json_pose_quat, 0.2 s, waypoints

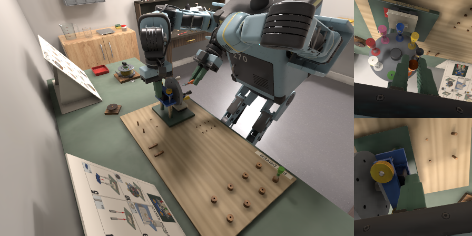R 587 -37 135, 1 0 -100, 100 1 1, 0. L 435 -5 158, 70 2 -72, 0 100 2, 14. Base. Camera 856 522 522, -41 -65 -64, -83 55 -3
{"right": {"position": [0.587, -0.037, 0.135], "rotation": [0.001, 0.703, 0.711, 0.003], "gripper": 0.000}, "left": {"position": [0.435, -0.005, 0.158], "rotation": [0.375, 0.003, 0.927, 0.010], "gripper": 0.014}, "base": [0.000, 0.000, 0.000]}

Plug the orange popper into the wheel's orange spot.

{"right": {"position": [0.586, -0.037, 0.135]}, "left": {"position": [0.438, -0.006, 0.156], "rotation": [0.382, -0.003, 0.924, 0.003], "gripper": 0.000}}
